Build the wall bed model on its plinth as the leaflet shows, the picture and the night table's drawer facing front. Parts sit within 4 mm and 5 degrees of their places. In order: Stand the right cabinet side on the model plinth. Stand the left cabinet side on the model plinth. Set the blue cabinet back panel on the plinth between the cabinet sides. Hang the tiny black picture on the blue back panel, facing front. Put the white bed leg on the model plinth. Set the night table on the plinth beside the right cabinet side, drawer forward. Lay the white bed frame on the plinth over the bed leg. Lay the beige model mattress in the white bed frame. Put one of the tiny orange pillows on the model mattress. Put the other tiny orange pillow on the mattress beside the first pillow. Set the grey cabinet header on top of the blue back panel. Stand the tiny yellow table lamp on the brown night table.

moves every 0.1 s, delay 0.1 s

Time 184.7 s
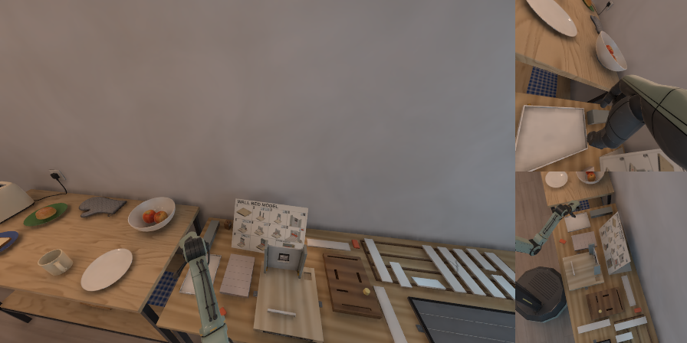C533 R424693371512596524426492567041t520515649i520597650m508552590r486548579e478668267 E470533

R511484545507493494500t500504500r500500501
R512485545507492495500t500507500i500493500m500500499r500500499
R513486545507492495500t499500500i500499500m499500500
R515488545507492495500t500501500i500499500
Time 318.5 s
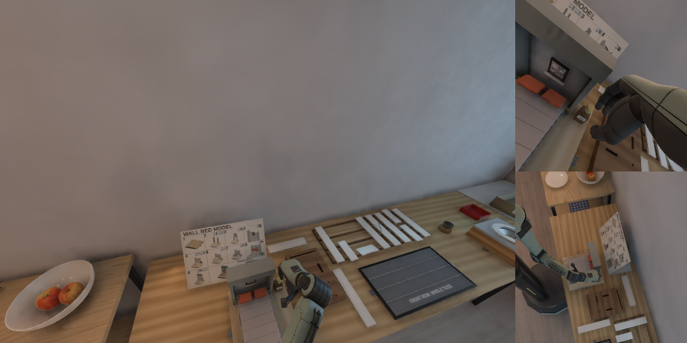C533 R530703338499600504474496596036t519529648i531583650m508583650r486548580e495673243 E470533

R510488456
R507492457498500500500
R505494461498500499500
R503496467
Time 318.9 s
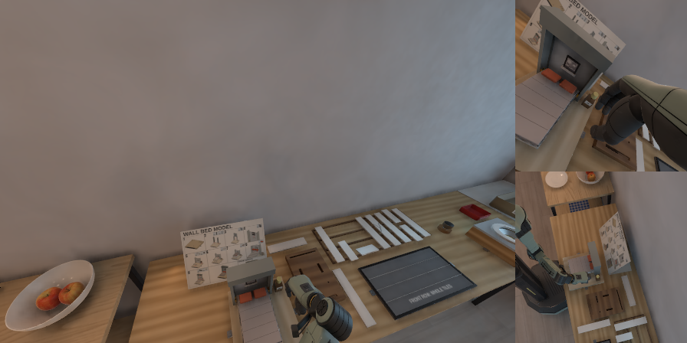C533 R535698319499600503474497597036t519529648i531583650m508583650r486548580e490673236 E470533

R501497475498500500500
R501499485
R501500494
hold
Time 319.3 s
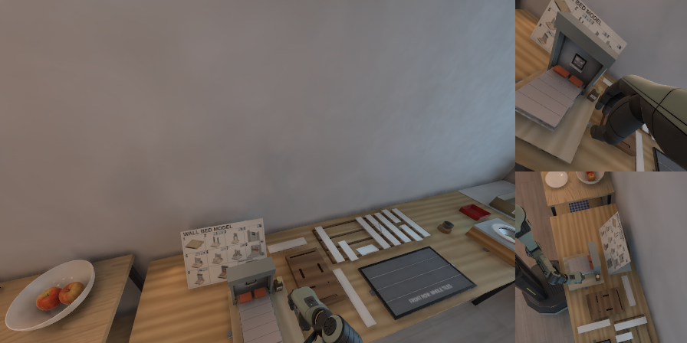C533 R535697309499600501474499597036t519529648i531583650m508583650r486548580e486673233 E470533

hold
hold
hold
hold
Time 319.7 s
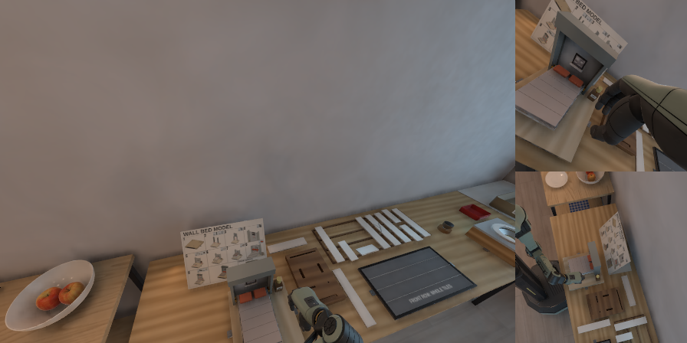C533 R536697309500600501474499597036t519529648i531583650m508583650r486548580e486673233 E470533

hold
hold
hold
hold
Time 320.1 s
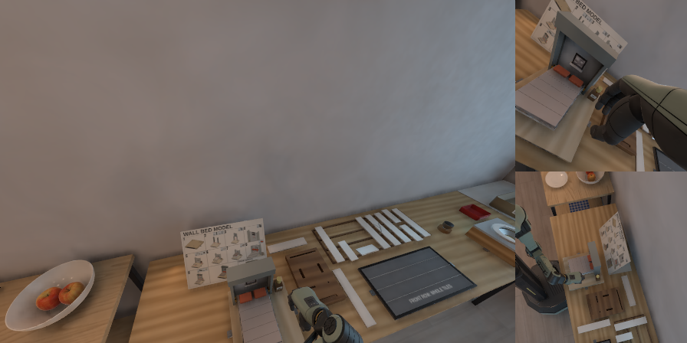C533 R535697309499600501474499597036t519529648i531583650m508583650r486548580e486673233 E470533

hold
hold
hold
hold
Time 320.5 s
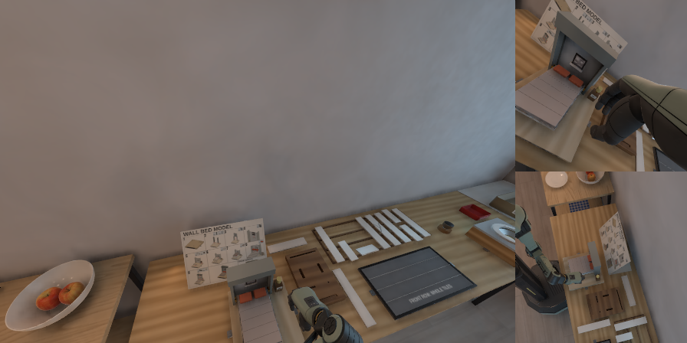C533 R536697309499600501474499597036t519529648i531583650m508583650r486548580e486673233 E470533

done
